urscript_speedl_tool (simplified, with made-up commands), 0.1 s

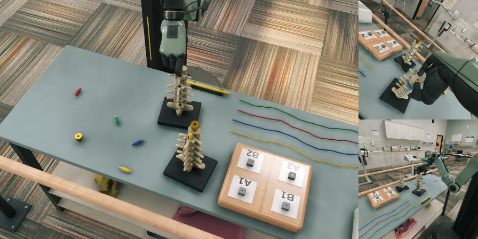R 8 851 835, 7 100 -4, -14 -3 -99, 12, tips 22 34 130, 23 76 131, 8 54 76, -14 51 68. Base. Camera 1097, 0 81 59, 100 -1 0

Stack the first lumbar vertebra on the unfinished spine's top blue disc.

speedl(in_tool([-0.005, -0.002, 0.054, 0.00, 0.00, 0.00]), a=5)
rq_move(255)
set_thumb([0.000, 0.000, 0.000])
set_index([0.000, 0.000, 0.000])
set_middle([0.000, 0.000, 0.000])
set_ring([0.000, 0.000, 0.000])
set_base([0.000, 0.000, 0.00])
